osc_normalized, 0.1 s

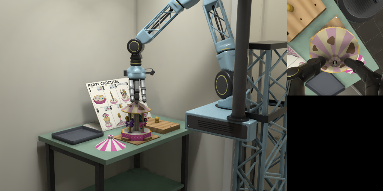R 573 90 220, -2 3 -100, -71 70 4, 43, tips 0 -34 175, 30 123 159, 0 32 178, -30 125 157. Camera -664 1568 618, 61 -76 -19, -78 -63 1

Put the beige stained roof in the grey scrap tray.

[-0.004, 0.001, 0.002, 0.000, 0.001, -0.007, 0.47, 0.000, 0.016, 0.000, 0.000, 0.000, 0.000, 0.000, -0.016, 0.000, 0.000, 0.000, 0.000]
